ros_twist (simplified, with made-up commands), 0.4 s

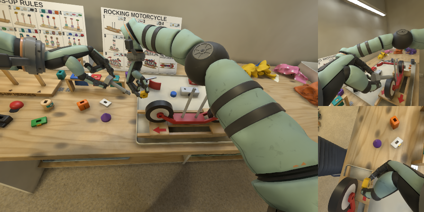R 577 -167 124, -81 -34 -48, 23 56 -79, 12, tips 13 22 104, 13 56 105, 5 37 53. L 516 -49 250, -36 -62 -70, -57 74 -36, 10, tips 14 -24 105, 13 -55 105, 6 -38 53. Base. Head -25 31. Camera 239 -36 453, 58 -36 -73, -39 -91 13

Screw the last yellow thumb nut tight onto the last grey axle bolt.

right_twist: {linear: {x: -0.040, y: 0.033, z: -0.009}, angular: {x: -0.07, y: 0.11, z: -0.03}}
right_gripper: {position: 0.000}
right_thumb: {thumb_x: 0.000, thumb_y: 0.000, thumb_z: 0.000}
right_index: {index_x: 0.000, index_y: 0.000, index_z: 0.000}
right_middle: {middle_x: 0.000, middle_y: 0.000, middle_z: 0.000}
left_twist: {linear: {x: -0.053, y: -0.052, z: -0.059}, angular: {x: 0.88, y: -0.64, z: -0.24}}
left_gripper: {position: 0.000}
left_thumb: {thumb_x: 0.000, thumb_y: 0.000, thumb_z: 0.000}
left_index: {index_x: 0.000, index_y: 0.000, index_z: 0.000}
left_middle: {middle_x: 0.000, middle_y: 0.000, middle_z: 0.000}
cmd_vel: {linear: {x: 0.000, y: 0.000}, angular: {z: 0.000}}
head: {pan: 0.00, tilt: 0.00}
